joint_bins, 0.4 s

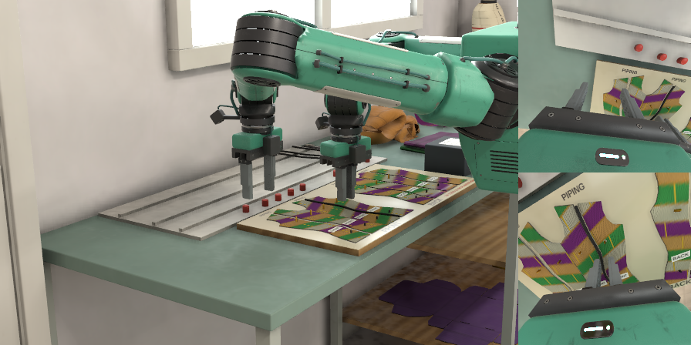R joints 91 8 -98 110 -92 82 -59, 415 81 45, 0 0 -100, -32 -95 0, 14. L joints 116 50 -123 115 99 -72 53, 525 259 88, 1 0 -100, -9 -100 0, 62. Torso joints 502. Base. Camera -311 1580 532, 52 -82 -25, -85 -53 -2

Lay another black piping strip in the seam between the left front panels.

132 163 129 129 132 130 75 33 128 128 128 128 128 128 128 144 128 128 128 128
